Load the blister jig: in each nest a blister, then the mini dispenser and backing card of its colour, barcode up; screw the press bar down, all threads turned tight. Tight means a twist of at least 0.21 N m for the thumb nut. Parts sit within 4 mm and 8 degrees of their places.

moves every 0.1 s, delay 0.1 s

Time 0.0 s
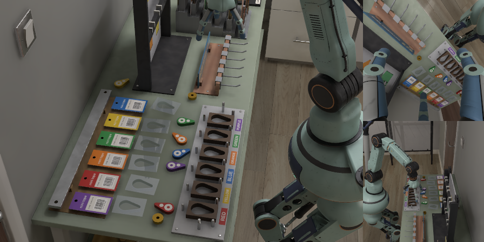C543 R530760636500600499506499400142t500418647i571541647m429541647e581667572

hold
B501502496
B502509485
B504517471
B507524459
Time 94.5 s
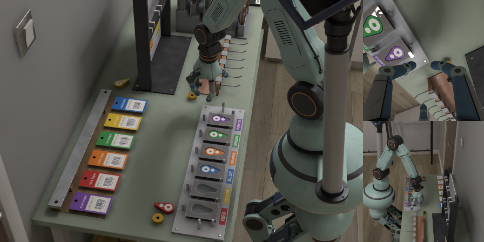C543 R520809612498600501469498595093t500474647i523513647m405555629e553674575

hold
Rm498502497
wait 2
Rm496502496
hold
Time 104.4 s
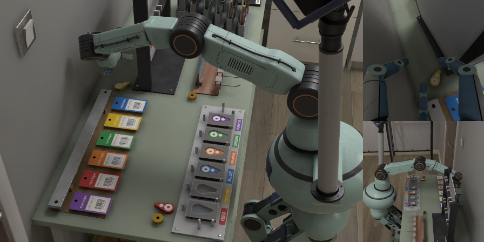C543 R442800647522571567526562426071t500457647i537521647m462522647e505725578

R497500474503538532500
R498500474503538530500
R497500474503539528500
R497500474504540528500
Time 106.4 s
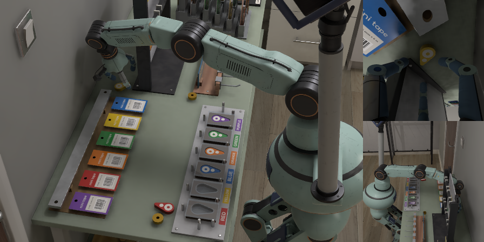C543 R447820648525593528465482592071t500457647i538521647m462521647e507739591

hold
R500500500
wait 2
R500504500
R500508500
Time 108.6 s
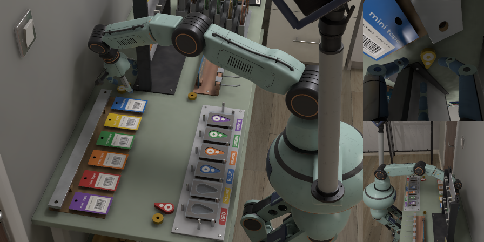C543 R449820643525593528465482592071t500457647i538521647m462521647e507732589

hold
hold
hold
R500494500t500511500i491495500m510495500
R500488499499498500500t500509498i488494497m512494497
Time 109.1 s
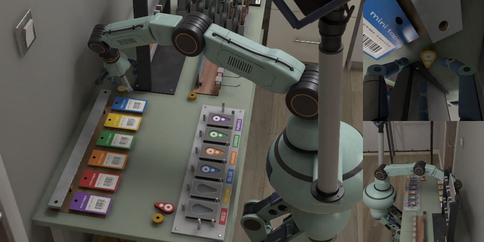C543 R450820643525593528465482592070t500457647i537521647m462521647e507732589

R498486494497490497500t500503500i496498500m504498500
R496489489495480493500t500505499i494497498m506496498
R495493489493468489500t500518495i480488492m520488492
R496497491490459487500t500504499i494497499m506497499
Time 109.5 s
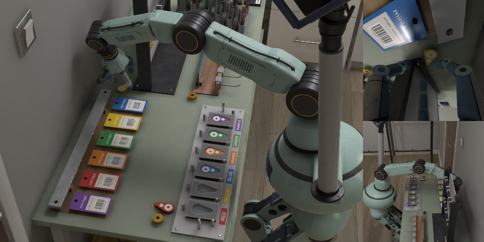C543 R448815640525593528445490583048t500467646i527516645m473516645e507729587

R497499491488456485500t500513496i484490494m516491494
R497499491488454484500t500492504i511506505m489506505
R497500491488454484500t500492503
R497500491488455484500
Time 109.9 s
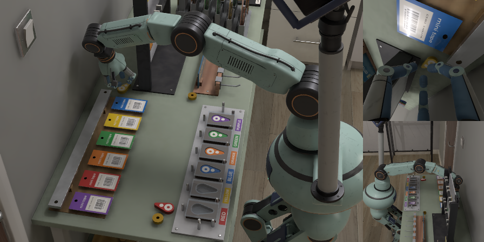C543 R447814636526592529406517531031t500474645i519511644m481511644e506729585

R496500491488455484500
R496500492488455484500
R497500494487454484500m499501500
R497500499488458485500
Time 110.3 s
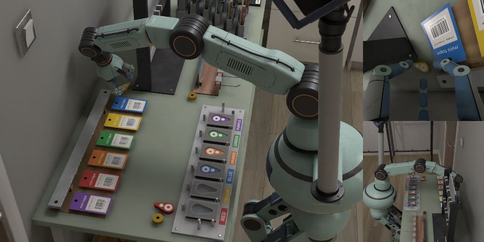C543 R445814632528591531421540454049t500467647i528516647m472516647e505730582

R500501512492472490500
R504503524496487495500
R506508528499496498500
R505513525
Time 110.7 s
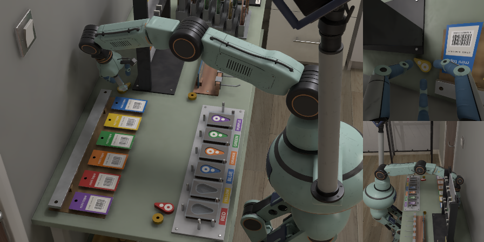C543 R446815639528591531440542432049t500467647i528516647m472516647e505733585

R502514515
R501511506
R500506501
hold
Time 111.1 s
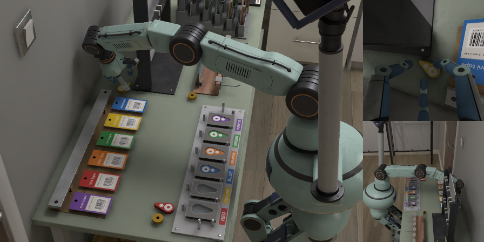C543 R447820644529591531441542432049t500467647i528516647m472516647e505740588

hold
hold
hold
R500505500
R500511499
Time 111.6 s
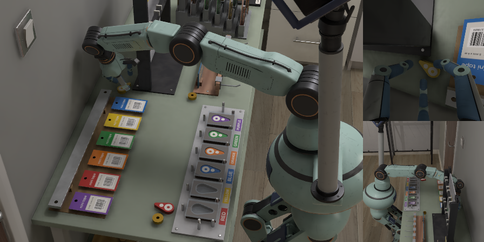C543 R447820644528591531440542432049t500467647i528516647m472516647e505740588

R499513499
R499511500
R500506500
R501502500500500501500
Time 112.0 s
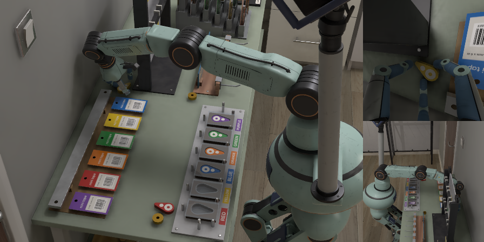C543 R447825644529591531440542432049t500467647i528516647m472516647e505744588

hold
hold
R500500500t500505500i495497500m505497500
hold
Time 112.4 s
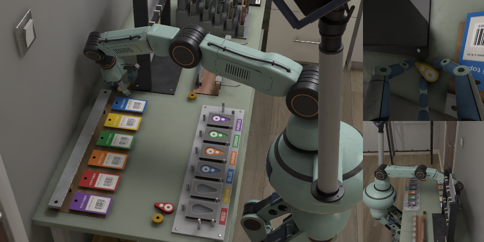C543 R447825644528591531440542432049t500467647i528516647m472516647e505743589

Rt500505500i495497500m505497500
Rt500505500i496498500m505497500
Rt500501500i497499499m503499499
Rt500502499i495498498m504498498
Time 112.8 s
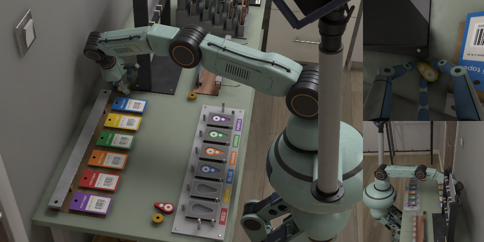C543 R447825644528591531440542432037t500474647i523513647m477513647e505743589

R500499500
R500493500t500501499
R500485499
R502474493
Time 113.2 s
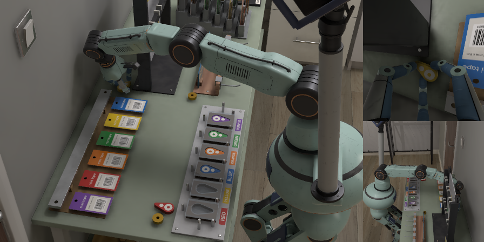C543 R447822644528591531440542432035t500475645i523512646m477512646e505740588

R505468484
R511475469
R517489456
R522496451
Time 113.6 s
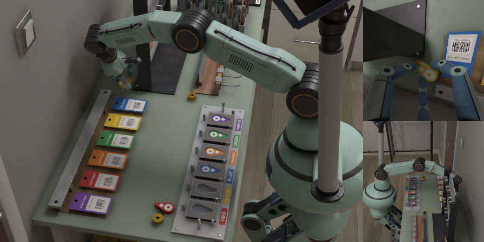C543 R450813634527591532440542432035t500475645i523512646m477512646e507726584

R524499450
R526500451
R527501452
R528501452
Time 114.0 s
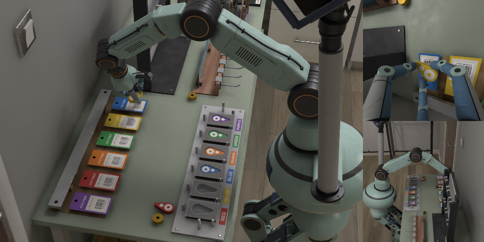C543 R461812613527591532440542432035t500475645i523512646m477512646e512707573

R528500452499501499500
R528500453498504500500
R529500453498508501500
R529500454498514501500
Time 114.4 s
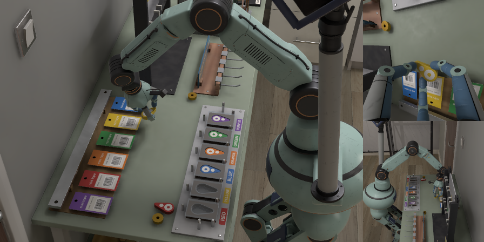C543 R475812590528591530436541435035t500475645i523512646m477512646e519694562

R528500454498519502500
R527500454498521502500
R527500454497521501500
R528500453497522500500
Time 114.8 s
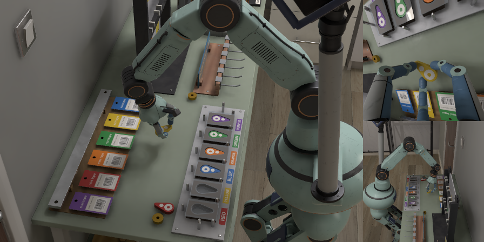C543 R486812572532593521421538452035t500475645i523512646m477512646e523689557

R528500453498522500500
R528500454499522499500
R528500454499522498500
R527500453499522498500
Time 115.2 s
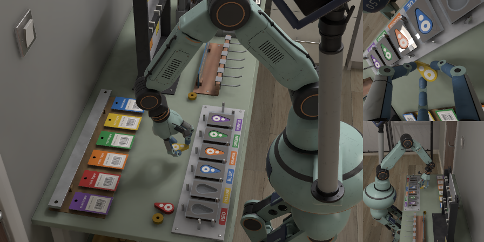C543 R499812551536593509410537480035t500475645i523512646m477512646e528684551

R527500453499521498500
R528500453499521497500
R527500454499520496500
R522502460499515497500
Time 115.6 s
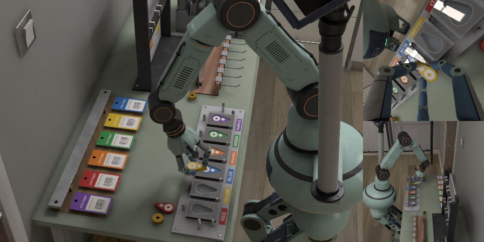C543 R513812529541591496409541511035t500475645i523512646m477512646e532681544

R517504468499509498500
R511506481
R504508491
hold
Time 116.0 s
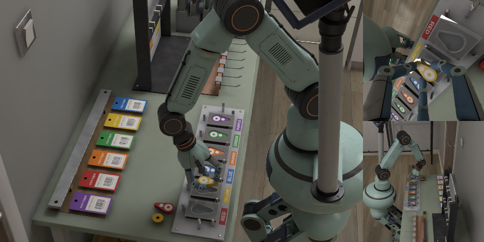C543 R518814519542591493411542518035t500475645i523512646m477512646e532681540

R500502499
hold
R500500500
hold
hold
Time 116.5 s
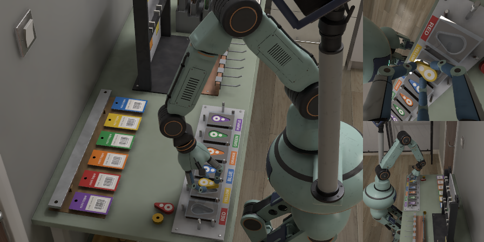C543 R518815519542590492411543518035t500475645i523512646m477512646e532682540

hold
hold
R498504500499500500500
R497508500
R497509501
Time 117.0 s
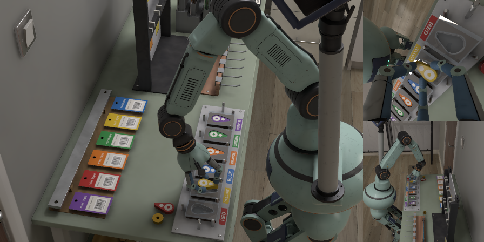C543 R518816519542590491411543517035t500475645i523512646m477512646e531682540

R498508500
R499505500
hold
hold
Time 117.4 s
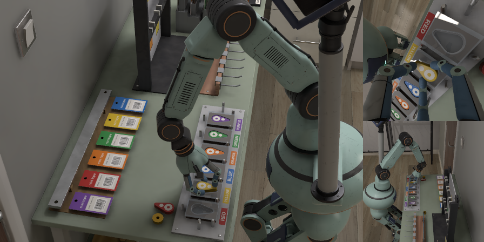C543 R517818519542590491411543517035t500475645i523512646m477512646e528684540

hold
Rt500499500i497499499m503500499
Rt500497501i500501500m500501500
Rt500495501i503503500m497503500
Rt500495501i504504500m497504500
Rm497503500
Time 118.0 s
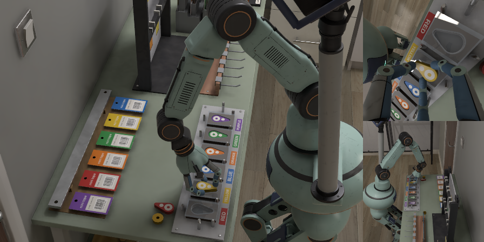C543 R517818519542590491411543517039t500473646i524513647m476513646e529684540

hold
R500498500
R500493500
R500489500
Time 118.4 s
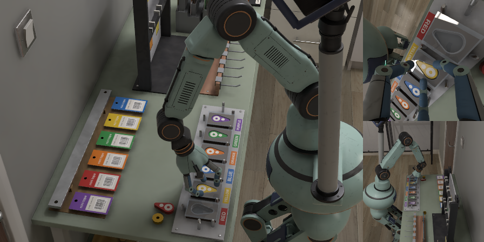C543 R517818519542590491411543517046t500469647i527515646m473515646e530683540

R500487500
R500490500
R500495500
hold
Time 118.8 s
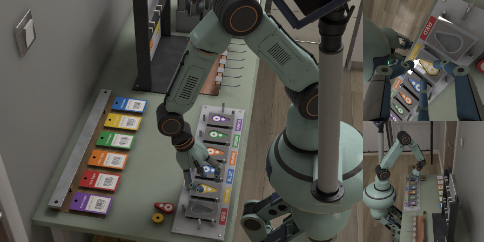C543 R517813519542590491411543517046t500469647i527516646m473516646e532681541

R500500500
hold
R499498500t500488500i510506500m490506500
R497493498
R489492495497494503500
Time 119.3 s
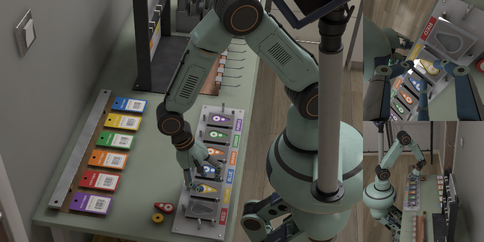C543 R517813519542590491411543517051t500467647i529517647m471517646e533681541

R479494490493482506500i504502500
R472497487490471509500t500499500
R469498485488462512500
R470499486488458514500
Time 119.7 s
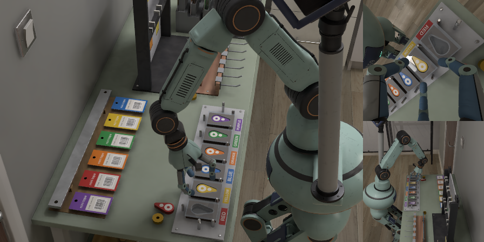C543 R508810516537593492407536491069t500458647i537521647m463521646e533681539

R470500486489456514500
R470500486491455513500
R470501486493455513500
R471504486495455513500
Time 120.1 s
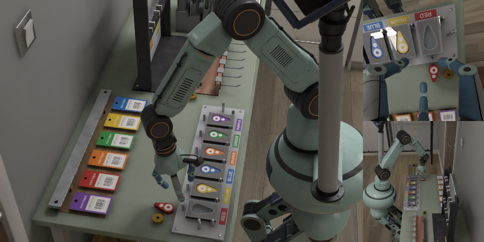C543 R495810509521598496429513431070t500458647i537521647m463521646e532682536

R472508486497454513500
R476514489499458511500
R483521492500466508500
R489522495500477506500
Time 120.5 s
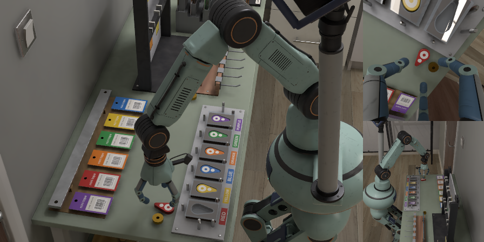C543 R483814504506600499486500401070t500458647i537521647m463521646e530685532

R495516498
R500508500500498501500
R501503500
R500501500
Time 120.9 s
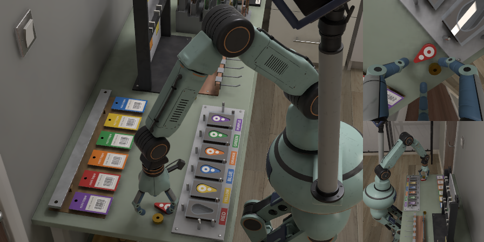C543 R480821503501600500507500400070t500458647i537521647m463521646e526689529

hold
hold
hold
R500504500
R500508500500501500500
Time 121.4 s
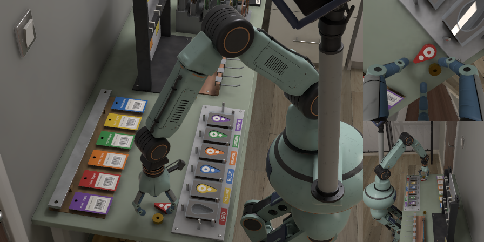C543 R480821503501600500507500400070t500458647i537521647m463521646e526689529

R500512500
R500512501
R498508503
R497502506
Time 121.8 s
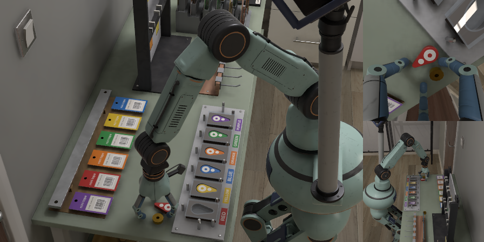C543 R480826503501600500506500400070t500458647i537521647m463521646e524692528

R495500509
R494500512
R493500514
R493500513
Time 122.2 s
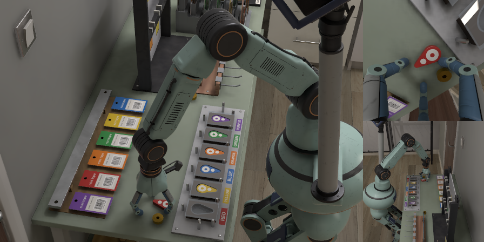C543 R477826508501600500506500400070t500458647i537521647m463521646e522692531

R494500510
R496500507
R499499503
R501498500
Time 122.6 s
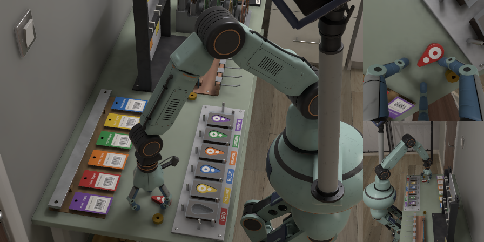C543 R475826511501600500506500400070t500458647i537521647m463521646e521693532

R501493499
R500490499
R500490500
R500493500
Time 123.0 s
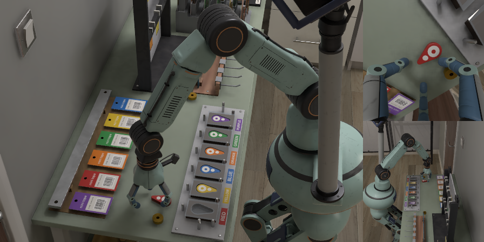C543 R475823511501600500506500400070t500458647i537521647m463521646e523691533

hold
hold
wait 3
R504500500500514500500t500512500i490494500m510494500
R508499501500530500500
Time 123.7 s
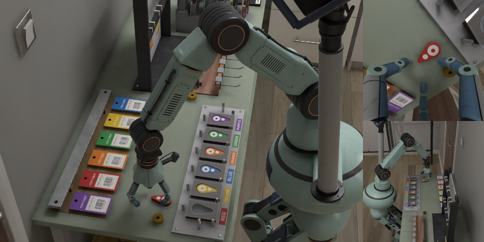C543 R475822511501600500506500400070t500458647i537521647m463521646e524690533

R509499501500540501500t500512500i489494500m510494500
R508500501500545501500t500505499i494497499m506497499
R509500501500548500500t500515494i481489492m519489492
R509500501499549499500t500504499i495497499m505497499
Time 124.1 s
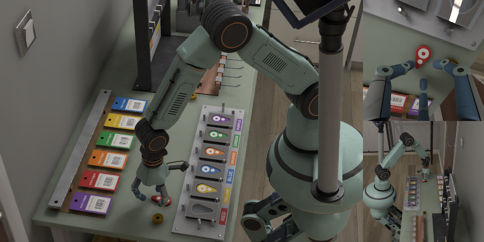C543 R479821511500600500453500412044t500471646i526515647m474515646e526688533

R509500501499549500500t500511496i486492494m513492494
R508500501500549500500t500493503i508505504m492505504
R509500501500550500500m492505504
R508500501500547500500
